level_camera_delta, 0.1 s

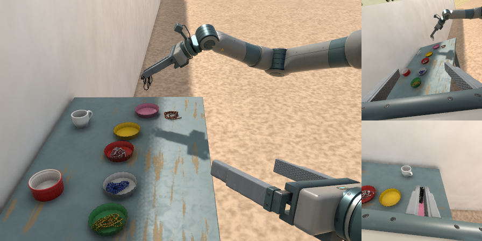R -129 467 1116, -84 53 7, 9 0 100, 12. L 114 336 403, -51 27 81, 84 33 42, 128. Camera 1472, 0 52 86, 100 1 0

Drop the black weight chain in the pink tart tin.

R487523519500504501495 L500500500500500500500
